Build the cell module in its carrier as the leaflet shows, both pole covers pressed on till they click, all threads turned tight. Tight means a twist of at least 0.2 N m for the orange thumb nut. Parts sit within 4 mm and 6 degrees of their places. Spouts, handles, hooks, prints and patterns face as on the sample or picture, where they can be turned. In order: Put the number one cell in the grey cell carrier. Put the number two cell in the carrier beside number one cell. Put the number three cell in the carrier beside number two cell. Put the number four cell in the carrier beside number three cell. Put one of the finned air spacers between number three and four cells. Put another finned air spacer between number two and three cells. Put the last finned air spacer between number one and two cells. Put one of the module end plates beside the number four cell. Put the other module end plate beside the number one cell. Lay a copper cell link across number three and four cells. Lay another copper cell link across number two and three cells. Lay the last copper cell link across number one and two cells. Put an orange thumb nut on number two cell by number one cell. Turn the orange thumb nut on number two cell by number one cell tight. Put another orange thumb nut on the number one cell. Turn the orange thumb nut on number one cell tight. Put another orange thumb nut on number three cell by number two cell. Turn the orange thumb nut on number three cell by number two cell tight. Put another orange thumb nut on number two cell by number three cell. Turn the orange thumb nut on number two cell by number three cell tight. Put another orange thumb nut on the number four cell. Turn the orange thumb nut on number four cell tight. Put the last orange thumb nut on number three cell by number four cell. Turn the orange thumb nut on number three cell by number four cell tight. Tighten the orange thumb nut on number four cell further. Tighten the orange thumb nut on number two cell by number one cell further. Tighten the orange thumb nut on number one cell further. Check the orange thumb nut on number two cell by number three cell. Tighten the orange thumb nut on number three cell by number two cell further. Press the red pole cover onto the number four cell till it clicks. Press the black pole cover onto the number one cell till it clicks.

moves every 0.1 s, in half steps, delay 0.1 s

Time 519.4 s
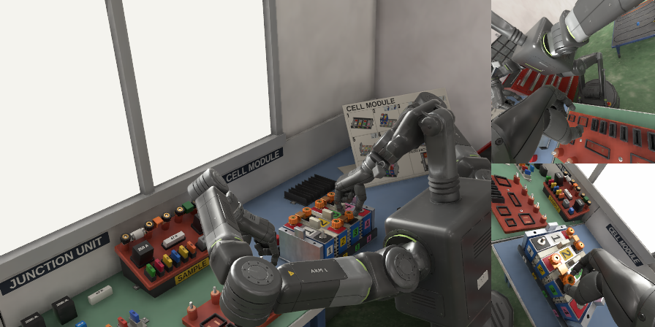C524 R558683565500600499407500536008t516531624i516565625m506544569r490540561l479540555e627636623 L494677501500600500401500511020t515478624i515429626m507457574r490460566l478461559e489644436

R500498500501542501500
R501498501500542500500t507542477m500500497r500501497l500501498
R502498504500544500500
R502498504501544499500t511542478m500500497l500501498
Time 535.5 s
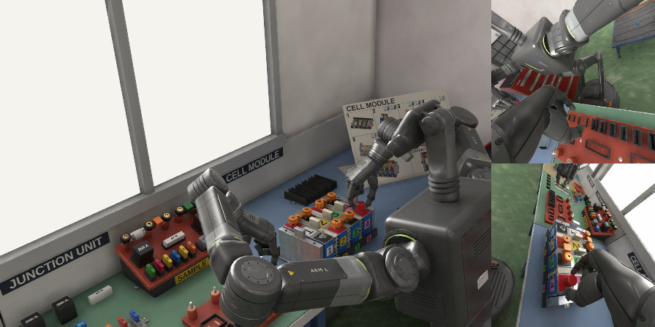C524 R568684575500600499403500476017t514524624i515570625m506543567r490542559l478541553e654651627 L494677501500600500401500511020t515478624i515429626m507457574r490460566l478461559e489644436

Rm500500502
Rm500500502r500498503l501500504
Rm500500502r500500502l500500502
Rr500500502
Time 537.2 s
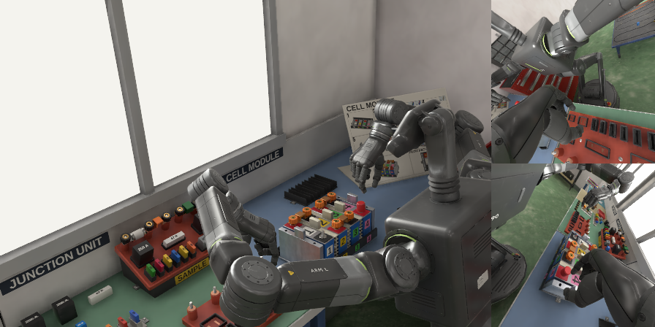C524 R576673581500600500422500437017t514524624i515570625m506543574r490540566l479539560e658655627 L494677501500600500401500511020t515478624i515429626m507457574r490460566l478461559e489644436

R526508518500460500500
R525508520500460500500
R525510520501460501500
R526512518501458501500
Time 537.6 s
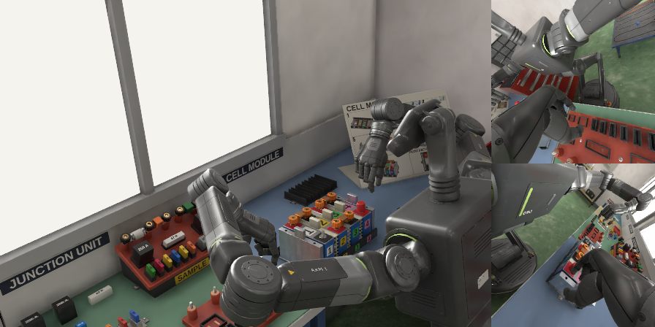C524 R581675585500600500442500418017t514524624i515570625m506543574r490540566l479539560e659658627 L494677501500600500401500511020t515478624i515429626m507457574r490460566l478461559e489644436

R526512518501458499500
R526512518501460499500
R525512520500460500500
R526514518500460500500e496506502
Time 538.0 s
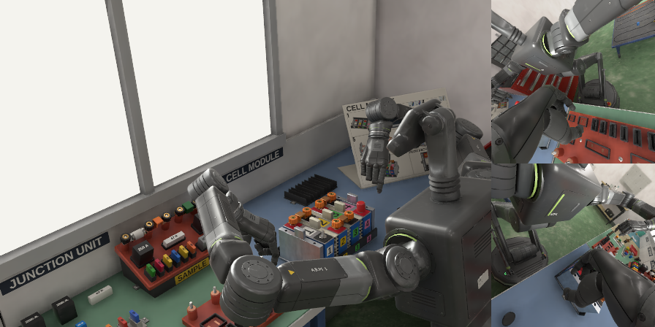C524 R586678589500600500468500405017t514524624i515570625m506543574r490540566l479539560e658661628 L494677501500600500401500511020t515478624i515429626m507457574r490460566l478461559e489644436

R526516518500460500500
R526514518501460499500
R526516518501460499500
R526516518500460500500
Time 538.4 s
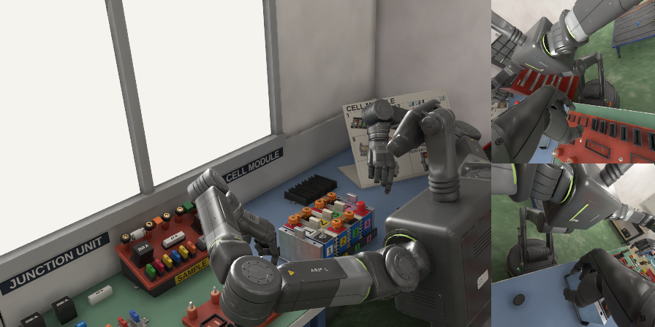C524 R591681593499600500496500400017t514524624i515570625m506543574r490540566l479539560e657663628 L494677501500600500401500511020t515478624i515429626m507457574r490460566l478461559e489644436

R526518518500460500500
R526518518500460500500
R525520517500460500500
R524520519500460500500e497498500
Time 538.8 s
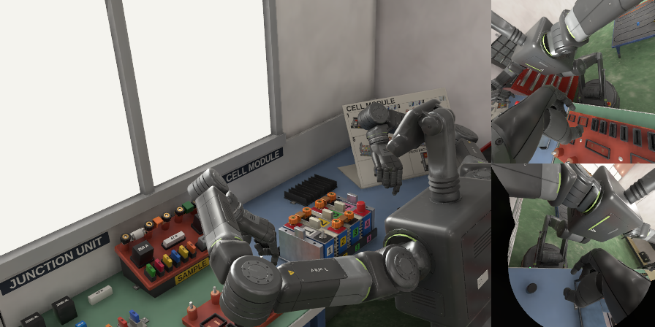C524 R596685597499600500524500403017t514524624i515570625m506543574r490540566l479539560e656666629 L494677501500600500401500511020t515478624i515429626m507457574r490460566l478461559e489644436

R525522520500460500500e510478498
R526522518503462500500e517460496
R526524518503460500500e518452495
R526528518500460500500e515448492
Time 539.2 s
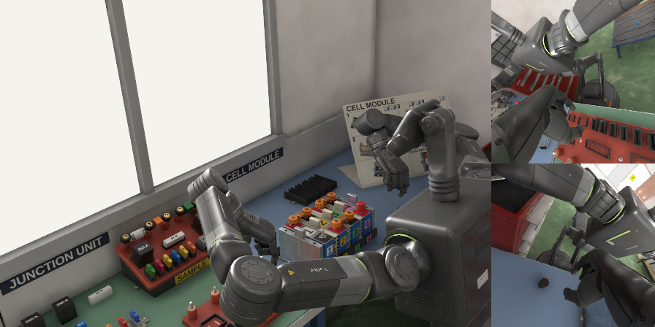C524 R600689601499600500549500413017t514524624i515570625m506543574r490540566l479539560e657663628 L494677501500600500401500511020t515478624i515429626m507457574r490460566l478461559e489644436

R525532520500460500500e514462494
R523538516500466500500e510478495
R518540513500472500500e504496498
R510522507500484500500
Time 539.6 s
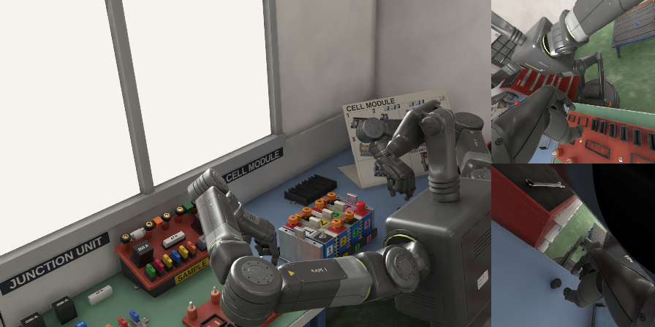C524 R605696605500600500571500429017t514524624i515570625m506543574r490540566l479539560e660655627 L494677501500600500401500511020t515478624i515429626m507457574r490460566l478461559e489644436

hold
R501500499
hold
hold
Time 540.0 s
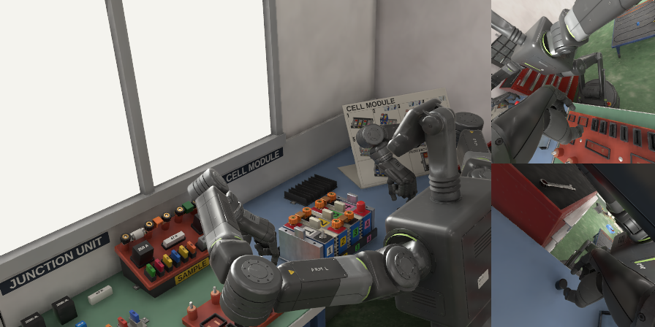C524 R606700606500600500576500434017t514524624i515570625m506543574r490540566l479539560e660655627 L494677501500600500401500511020t515478624i515429626m507457574r490460566l478461559e489644436

hold
hold
R503498497
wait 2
R501502499t501498500i500502500
R501518501t501496500i500503500e500500500
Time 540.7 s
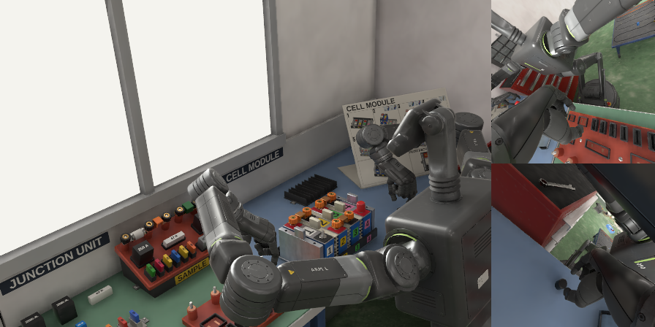C524 R606700606500600500575500434017t514524624i515570625m506543574r490540566l479539560e660656627 L494677501500600500401500511020t515478624i515429626m507457574r490460566l478461559e489644436

R500536503e500498500
R501544501t500498500e500500500
R503540500e501510501
R503524500e501510501
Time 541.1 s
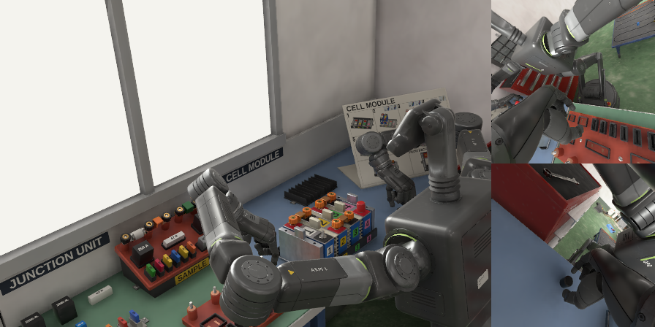C524 R606707606500600500575500434022t515521624i515573625m506543574r490540566l479539560e660656627 L494677501500600500401500511020t515478624i515429626m507457574r490460566l478461559e489644436

hold
hold
hold
Rt500503500i500499500
Rt500505500i500497500
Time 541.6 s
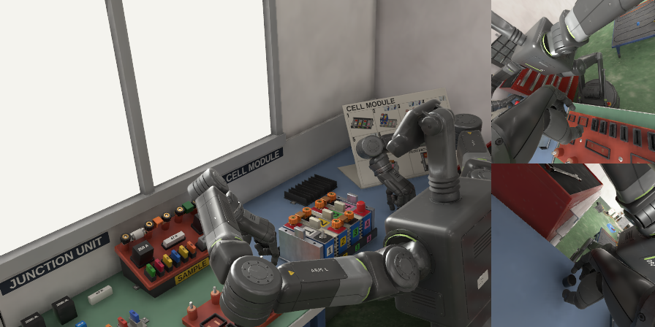C524 R606709606500600500575500434022t515521624i515573625m506543574r490540566l479539560e660657627 L494677501500600500401500511020t515478624i515429626m507457574r490460566l478461559e489644436

hold
Rt500504500
Rt500504500i500497500
hold
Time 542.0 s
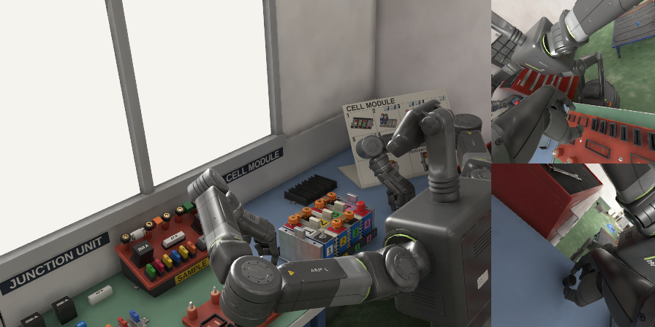C524 R606709606500600500575500434016t515526624i515570625m506543574r490540566l479539560e660657627 L494677501500600500401500511020t515478624i515429626m507457574r490460566l478461559e489644436

Rt500503500
Rt500503500i500497500
Rt500504500
Ri500497500
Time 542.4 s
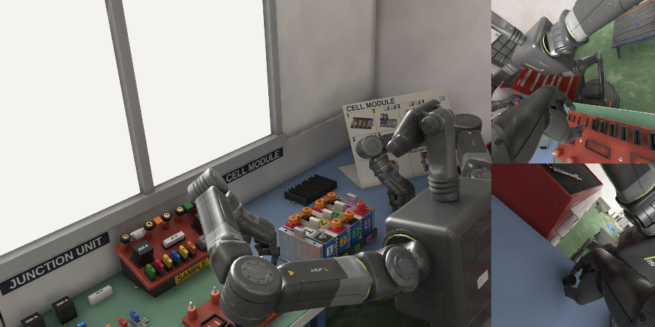C524 R606709606500600500575500434010t515530624i516567625m506543574r490540566l479539560e660657627 L494677501500600500401500511020t515478624i515429626m507457574r490460566l478461559e489644436

Rt500501500i500499500
Rt500505498i500495499m500500499r500500499l500500499
Rt500510497i501490497m500500497r500500497l501500497
Rt501511497i502489497m500500497
Rt501511497i502489497m500500497r500500497l501501497
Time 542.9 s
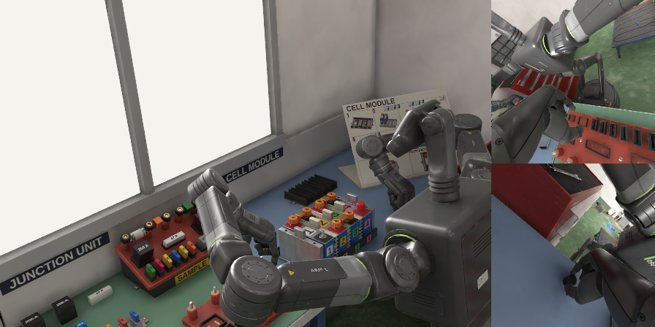C524 R606709606500600500575500434008t515532624i515566625m506543572r490540564l479539558e660657627 L494677501500600500401500511020t515478624i515429626m507457574r490460566l478461559e489644436

Rm500500497r500500497l501500497
Rm500500497r500500497l500500498
Rm500500497r500500497l500500498
hold
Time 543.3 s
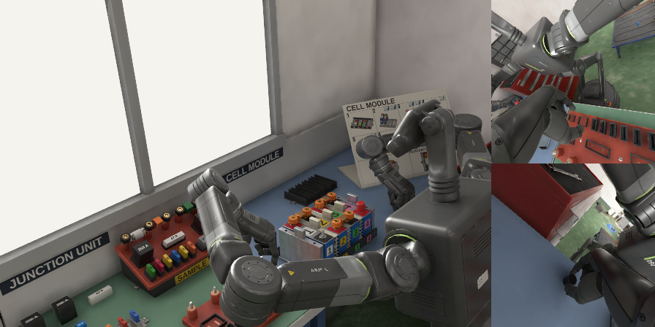C524 R606709606500600500575500434007t515532624i516566625m507544568r490540560l479539554e660657627 L494677501500600500401500511020t515478624i515429626m507457574r490460566l478461559e489644436

Rm500500497r500501497l500501498
R501484499
R500458497m500500497l500501498
R494428492
R484406482m500501498r499501499l500501499e480458498
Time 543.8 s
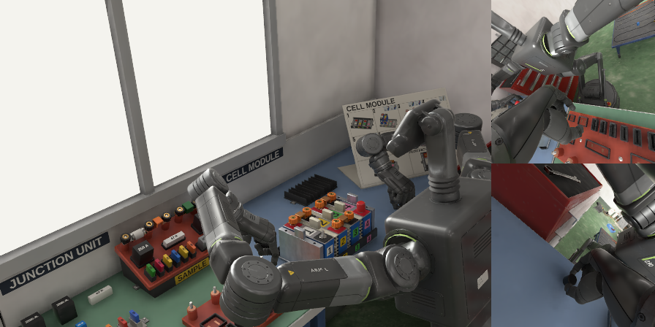C524 R606706606500600500575500434007t515532624i516566625m507544565r490541557l479540552e660656627 L494677501500600500401500511020t515478624i515429626m507457574r490460566l478461559e489644436

R470400470e463450499
R457404461500502500500e450444496
R445416450m500501500r500502499e437446495
R436430442500504500500e424448491
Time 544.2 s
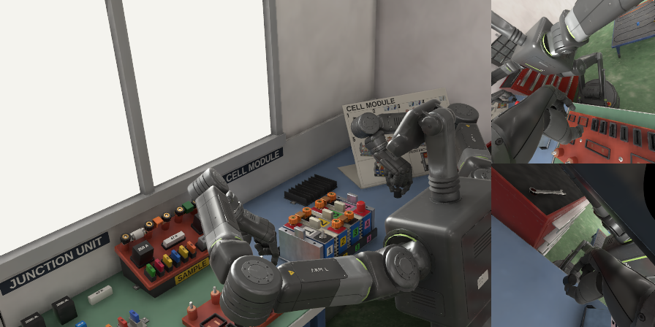C524 R600687601500600500575500434008t515532624i516566625m507545563r490542556l478541551e653646627 L494677501500600500401500511020t515478624i515429626m507457574r490460566l478461559e489644436

R430442437e417452487
R427450432e417458484
R424462429499504501500e414462479
R423470428e411466473
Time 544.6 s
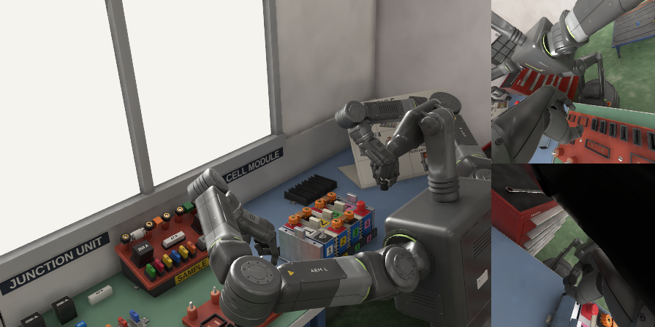C524 R586674589500600500574500433008t515532624i516566625m507545563r490543556l478541551e637636624 L494677501500600500401500511020t515478624i515429626m507457574r490460566l478461559e489644436

R420476428500504500500e408470468
R418482426e407474462
R418488426500504503500e409480458
R420494425500504503500e413484454
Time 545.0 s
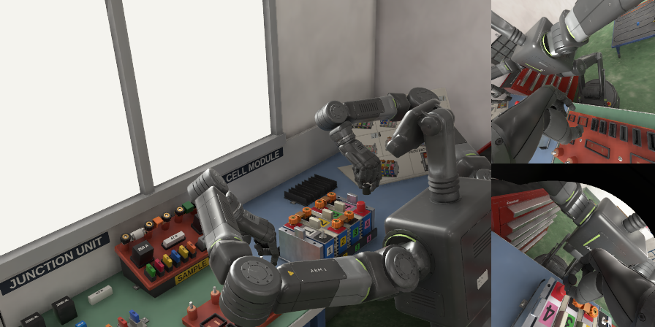C524 R570670574500600500572500431008t515532624i516566625m507545563r490543556l478541551e618630618 L494677501500600500401500511020t515478624i515429626m507457574r490460566l478461559e489644436

R421500426499504501500e411492449
R420504428499504501500e412498445
R420510428e415504442
R420518428500504503500
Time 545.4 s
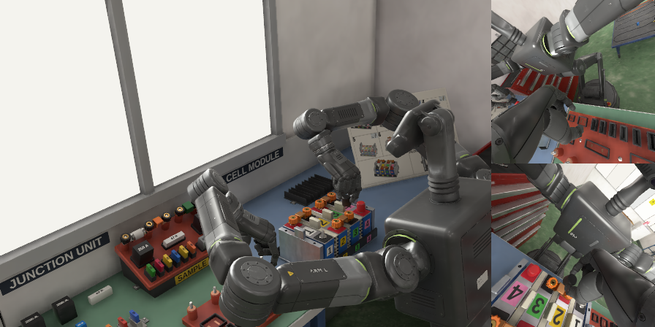C524 R553669559500600500570500429008t515532624i516566625m507545563r490543556l478541551e600628607 L494677501500600500401500511020t515478624i515429626m507457574r490460566l478461559e489644436

R433528437e421534450
R449536452
R470532473
hold
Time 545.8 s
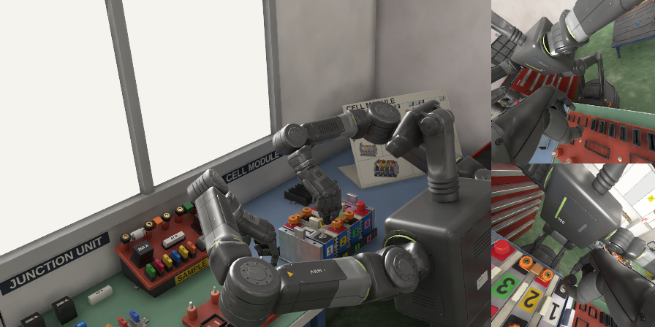C524 R538675546500600500569500428008t515532624i516566625m507545563r490543556l478541551e585633598 L494677501500600500401500511020t515478624i515429626m507457574r490460566l478461559e489644436

R501502499
hold
hold
R501506501t502510497
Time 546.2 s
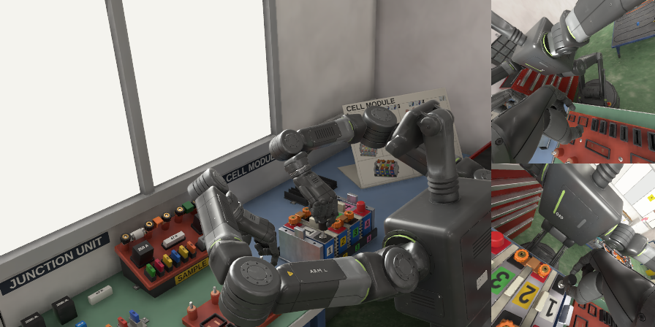C524 R536677545499600500569501428008t515532624i516566625m507545563r490543556l478541551e584634597 L494677501500600500401500511020t515478624i515429626m507457574r490460566l478461559e489644436

R501512501e492518503
R503516503e490526508
R504514501499502499500e492526506
R504510501e496516504
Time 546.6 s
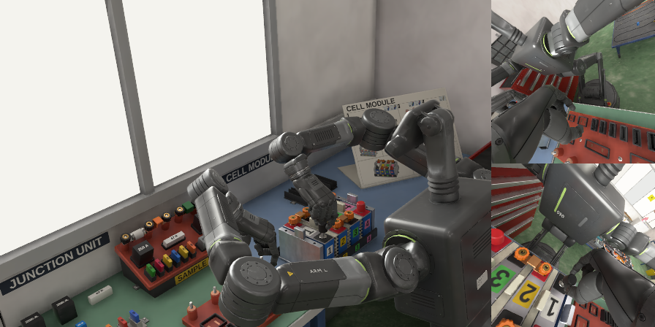C524 R536679545499600500569501428008t517532624i516566625m507545563r490543556l478541551e583637597 L494677501500600500401500511020t515478624i515429626m507457574r490460566l478461559e489644436

R503502500500500500500e494506497
Re497502497
hold
hold
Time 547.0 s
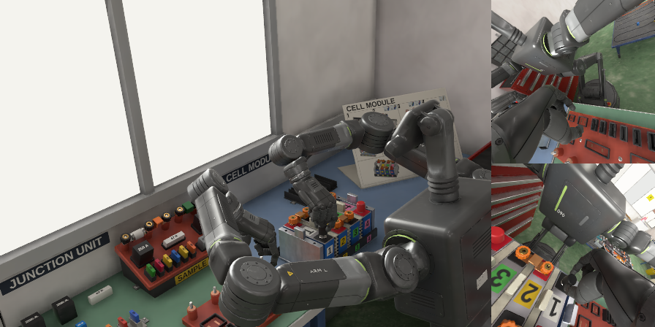C524 R536681545500600500569500427008t517532624i516566625m507545563r490543556l478541551e583639598 L494677501500600500401500511020t515478624i515429626m507457574r490460566l478461559e489644436

hold
hold
R506498500
hold
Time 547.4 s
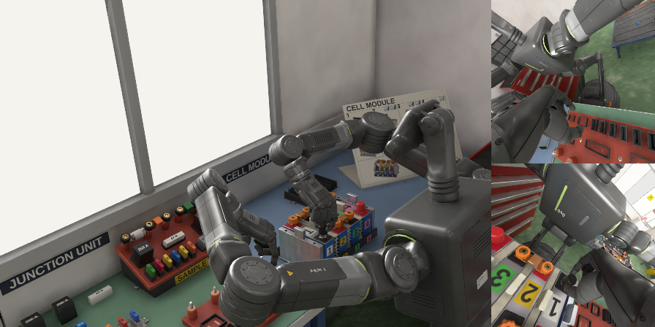C524 R536681545500600500569500427008t517532624i516566625m507545563r490543556l478541551e583639598 L494677501500600500401500511020t515478624i515429626m507457574r490460566l478461559e489644436

hold
hold
R503506500t501521492i502480493m500499501r500499501l500500501
R503514500t503535483i505467484
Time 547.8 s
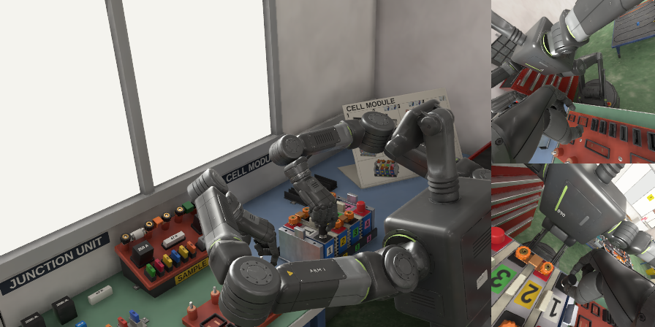C524 R536681546500600500569500427008t517532624i516565625m507545563r490543556l478541551e583639598 L494677501500600500401500511020t515478624i515429626m507457574r490460566l478461559e489644436

R503516500t505540478i508462479
R503514500i508461479r500501500l501500500
R504512498t504539479m500501499r500501499
R504514498l500500499
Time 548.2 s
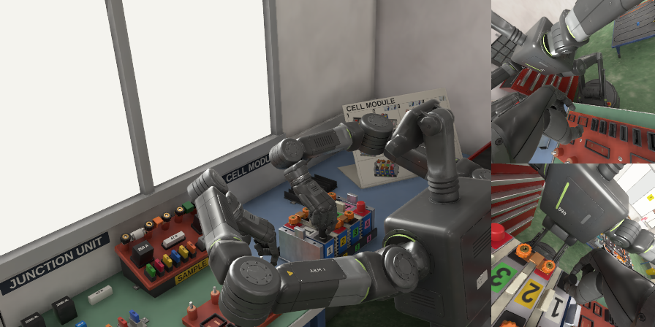C524 R536683546500600500569500427005t517534623i515564624m507544564r490542557l478541552e582641599 L494677501500600500401500511020t515478624i515429626m507457574r490460566l478461559e489644436

hold
R503514500
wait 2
R504506498t502521492i504479493
R504498498t500499500i500499500
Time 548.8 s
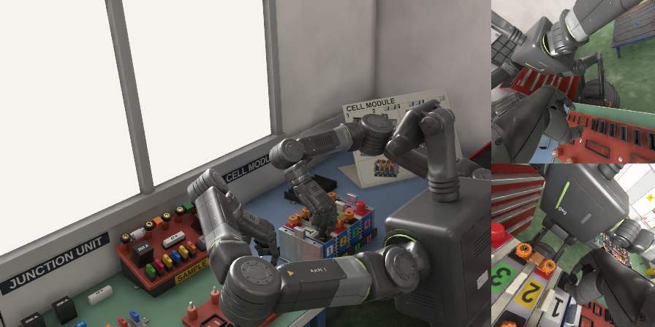C524 R536683546500600499569500427005t517534623i515564624m507545563r490543556l478541551e582641599 L494677501500600500401500511020t515478624i515429626m507457574r490460566l478461559e489644436

Ri500501500
R504500501t499499500i499502500
Ri500502500
R503496500t500499500i500502500
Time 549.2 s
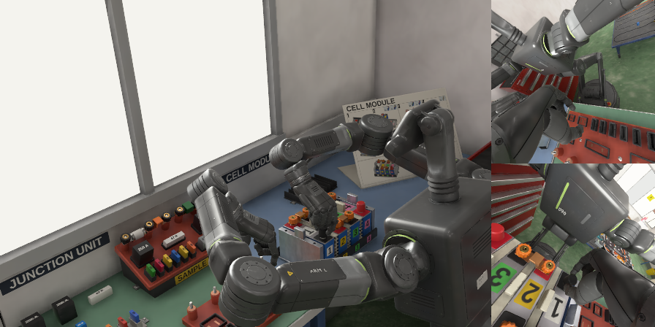C524 R536683545500600500569500428010t517531624i515566625m507545563r490543556l478541551e582641599 L494677501500600500401500511020t515478624i515429626m507457574r490460566l478461559e489644436

R503484497
R504472496t501499499i500499500
R503468497
R504474498e500484492
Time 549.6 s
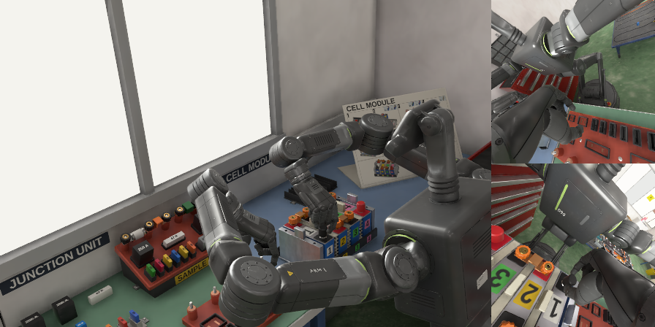C524 R536681545500600500569500427011t517530623i515568625m507545563r490543556l478541551e582640599 L494677501500600500401500511020t515478624i515429626m507457574r490460566l478461559e489644436

R504484498
hold
hold
hold
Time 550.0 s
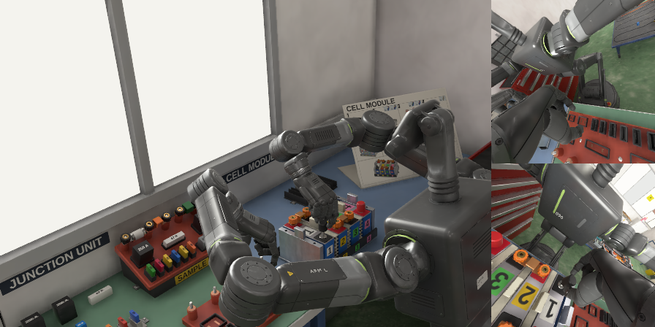C524 R537677545500600500569500428012t517530623i515567625m507545563r490543556l478541551e583638598 L494677501500600500401500511020t515478624i515429626m507457574r490460566l478461559e489644436

Rt498500502i500498501m500498512r500497510l501498509
hold
Rt498501501i500497500
Rt499505500i500494500
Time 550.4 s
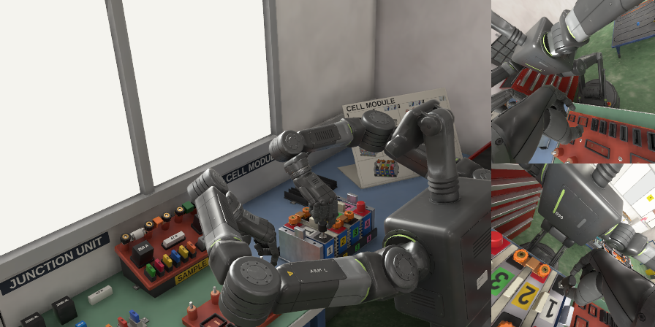C524 R537678545500600500569500427011t516529624i515566626m507543572r490540564l479539558e583638598 L494677501500600500401500511020t515478624i515429626m507457574r490460566l478461559e489644436

Rt500502500i500498500
Rt502518494i503483494m500500498r500500499l500500499
Rt504533485i506468485m500500497r500500497l500500497
Rt506543476i509459476m500500497l501500497
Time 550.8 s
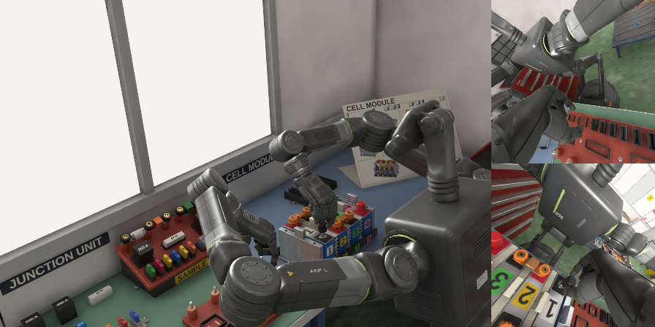C524 R537678545500600500569500427008t515530625i515564626m507543574r490540566l479539560e583638598 L494677501500600500401500511020t515478624i515429626m507457574r490460566l478461559e489644436

Ri508460477m500500497r500500497
Ri508459476m500500497r500500497l501501498
Rt505540478m500500497l501500498
Rt503533484i507462481m500500497r500500497l500500498
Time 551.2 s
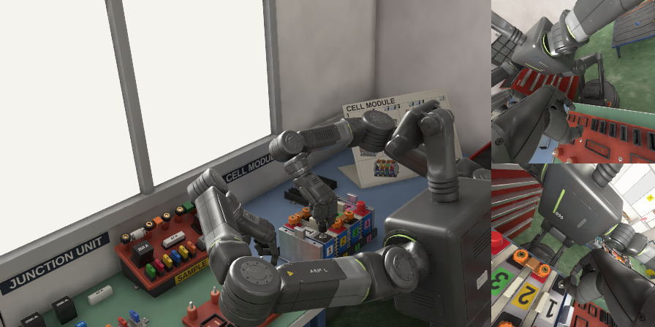C524 R537678545500600500569500427005t516534623i515565625m507543570r490540562l479540556e583638598 L494677501500600500401500511020t515478624i515429626m507457574r490460566l478461559e489644436

Rt502525489i505469486m500500497l500500498
Rt501518494i503476492m500500497r500501497l500500498
Rt501517494i502478492m500500497l500501498
Ri503478492m500500497r500501498l500501498
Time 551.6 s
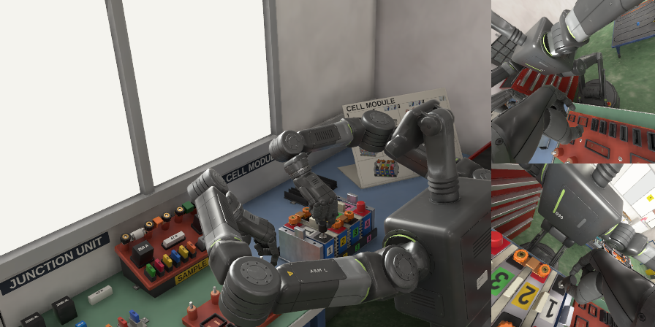C524 R537678545500600500569500427006t516533624i516564625m507543566r490540559l479540554e583638598 L494677501500600500401500511020t515478624i515429626m507457574r490460566l478461559e489644436

R503500500t502520493m500501498
R503506500
R501510501m500501499r499501499l500501499
R501512501
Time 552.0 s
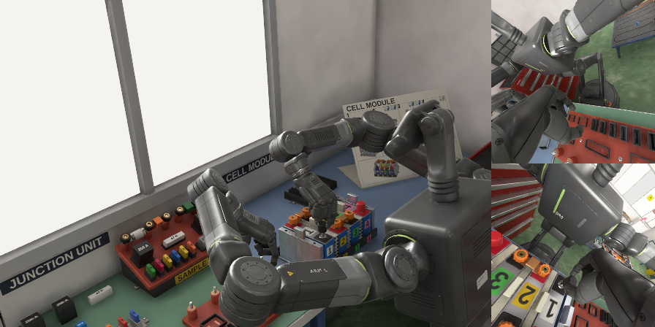C524 R537678545500600500569500427007t516532624i515564625m507544563r490541557l479541552e583638598 L494677501500600500401500511020t515478624i515429626m507457574r490460566l478461559e489644436

R503510500
R503512500r500502499
R503512500
R503512500
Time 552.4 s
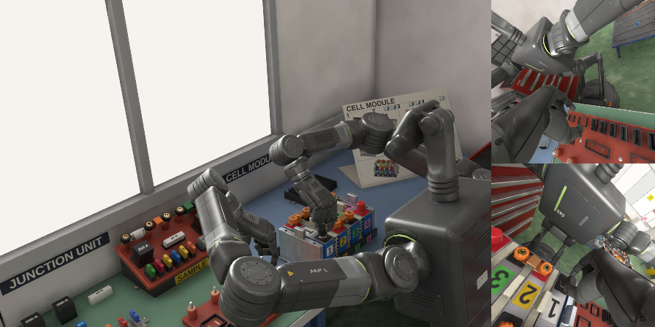C524 R536681545500600500569500427007t516532624i515564625m507545563r490542556l478542551e582640598 L494677501500600500401500511020t515478624i515429626m507457574r490460566l478461559e489644436

R503512500t501524491i505475490
Rt501529488i506471487
Rt502533485i503468484
R503500497t506537482i501466482
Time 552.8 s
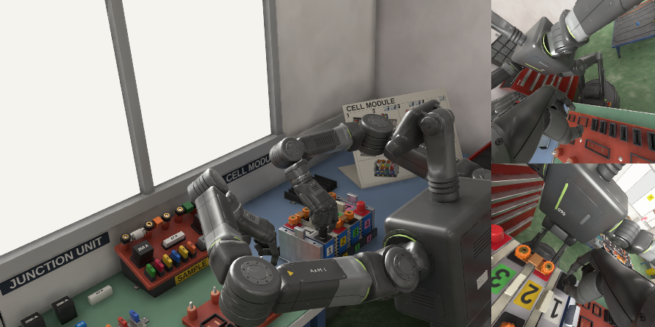C524 R536683545500600500569500427006t514532624i522562625m507545563r490543555l478542551e582641599 L494677501500600500401500511020t515478624i515429626m507457574r490460566l478461559e489644436

Rt507541479i507462479
Rt507543476i508461477
R500502497
R500504497
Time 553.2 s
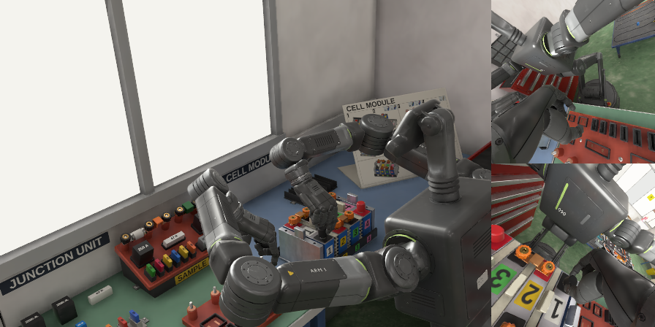C524 R537683545500600500569500427006t516532624i516562625m507545562r490543555l478542551e582641599 L494677501500600500401500511020t515478624i515429626m507457574r490460566l478461559e489644436

hold
Rt505541477
hold
hold
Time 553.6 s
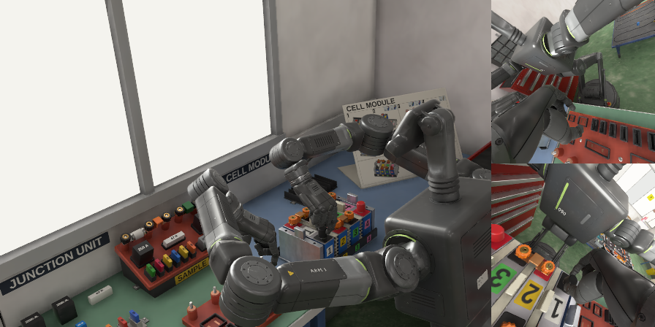C524 R537683545500600500569500427006t517533624i515563625m507545562r490543555l478542551e582641599 L494677501500600500401500511020t515478624i515429626m507457574r490460566l478461559e489644436

R503504497t503541478
R503506497
hold
hold
